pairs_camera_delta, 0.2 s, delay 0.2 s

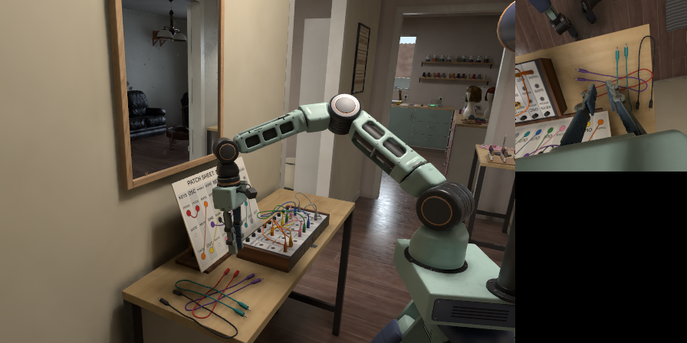R -64 213 1061, 9 97 22, -41 24 -88, 24. Base. Camera 1450, 3 -96 -28

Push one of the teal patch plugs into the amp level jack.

position x=-23 y=+53 z=-35 rotation rx=-7.3 ry=+9.2 rz=-11.2 | base forward=+0 left=+0 turn_left=+0.0
